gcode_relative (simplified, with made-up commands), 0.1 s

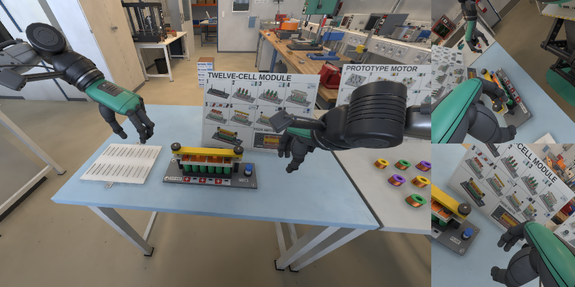R 425 -143 154, -1 2 -100, 100 2 -1, 36, tips 15 21 124, 24 72 126, 6 72 125, -10 40 66, -22 39 59. L 432 256 203, 1 0 -100, 7 100 0, 44, tips 16 -18 124, 24 -76 126, 6 -76 125, -10 -40 66, -22 -39 59. Base. Head 6 35. Camera 143 9 452, 74 8 -67, 10 -99 -1

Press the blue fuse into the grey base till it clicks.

M2
